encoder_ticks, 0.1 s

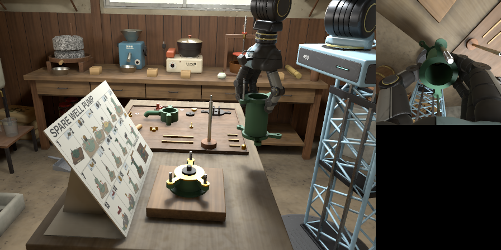R joints -23 20 -2 139 -5 21 94, 450 145 1108, 1 -4 -100, 38 -92 4, 65, tips 0 -46 175, 30 27 178, 0 42 178, -30 31 179. Torso joints 709. Base. Camera 859 985 1392, -21 -90 -37, -98 21 2
1782,2280,2029,3631,1996,2283,3115,65,0,-46,175,30,27,178,0,42,178,-30,31,179,709,0,0,2048

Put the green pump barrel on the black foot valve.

1737,2303,2003,3536,2034,2360,3219,50,0,-18,169,30,12,173,0,24,174,-30,12,173,707,0,0,2048
